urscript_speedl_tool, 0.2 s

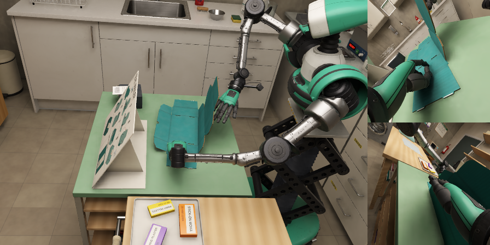R 266 797 1101, -12 95 -27, -44 -30 -85, 28, tips 55 104 74, 27 142 100, 4 153 102, -17 142 101, -39 123 84. L 63 890 929, -1 96 29, -3 29 -96, 0, tips 33 -78 95, 28 -110 121, 5 -40 64, -10 -38 58, -22 -38 55. Base. Camera 1683, 5 60 80, 100 -9 0

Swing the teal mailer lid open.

speedl(in_tool([-0.143, 0.061, 0.023, 0.32, -0.11, 0.32]), a=5) # right
rq_move(180) # right
set_thumb([0.000, 0.000, 0.000]) # right
set_index([0.000, 0.000, 0.000]) # right
set_middle([0.000, 0.000, 0.000]) # right
set_ring([0.000, 0.000, 0.000]) # right
set_little([-0.006, -0.009, 0.005]) # right
speedl(in_tool([0.000, 0.000, 0.000, 0.00, 0.00, 0.00]), a=5) # left
rq_move(255) # left
set_thumb([0.000, 0.000, 0.000]) # left
set_index([0.000, 0.000, 0.000]) # left
set_middle([0.000, 0.000, 0.000]) # left
set_ring([0.000, 0.000, 0.000]) # left
set_little([0.000, 0.000, 0.000]) # left
set_base([0.000, 0.000, 0.00])
